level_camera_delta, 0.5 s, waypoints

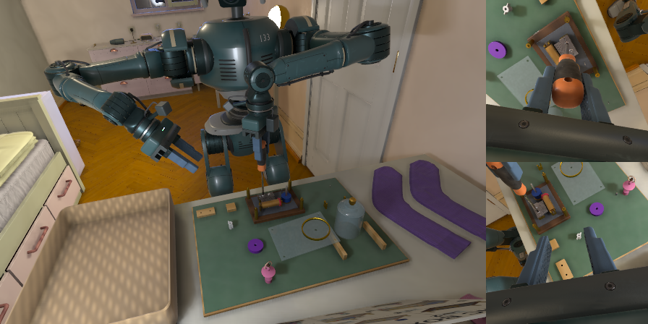R -145 359 564, 72 69 -6, -8 0 -100, 41. L 26 390 641, 1 100 0, 52 -1 85, 30. Base. Camera 590, -4 55 84, 100 7 0

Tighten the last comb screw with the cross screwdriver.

R500500500 L498503499501624500470
